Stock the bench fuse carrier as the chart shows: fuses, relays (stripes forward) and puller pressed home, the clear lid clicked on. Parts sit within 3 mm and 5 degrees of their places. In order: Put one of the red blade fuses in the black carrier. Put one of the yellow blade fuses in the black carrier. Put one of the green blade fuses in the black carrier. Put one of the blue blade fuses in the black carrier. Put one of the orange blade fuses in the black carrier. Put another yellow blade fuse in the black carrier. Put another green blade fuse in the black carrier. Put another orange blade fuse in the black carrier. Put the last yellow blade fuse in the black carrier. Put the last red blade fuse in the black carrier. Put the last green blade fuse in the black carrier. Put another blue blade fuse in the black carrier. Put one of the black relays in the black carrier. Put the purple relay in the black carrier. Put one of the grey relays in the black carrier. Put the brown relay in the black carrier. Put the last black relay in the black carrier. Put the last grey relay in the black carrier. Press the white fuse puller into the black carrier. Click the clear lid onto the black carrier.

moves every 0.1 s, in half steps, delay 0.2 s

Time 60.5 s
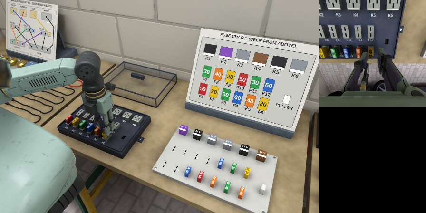C541 R442650392500600500589500454026e355605374

R606496466e596484583
R604500467e603504587
R606500468e613512585
R606502466e618510572
R606502466e621508558
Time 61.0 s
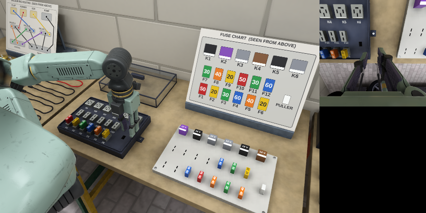C541 R467646384499600500589501454026e378597392

R606500466e625508546
R606500468e621502533
R604502467e622512526
R606502466e621510515
R606502468e615500500
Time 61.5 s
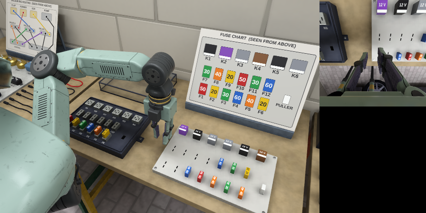C541 R492645376499600500589501454026e411598406

R605500470e607490487
R604500467e605494481
R606502468e612522485
R605508470e610530481
R599518471e596520472
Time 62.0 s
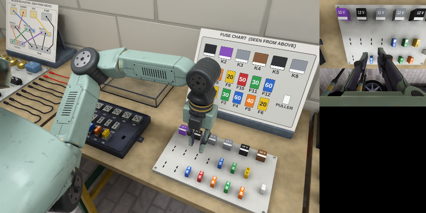C541 R522646366499600500589501454026e442598404

R587532474e579516472
R568542479e559520479
R541546490
R522542498
R506528501
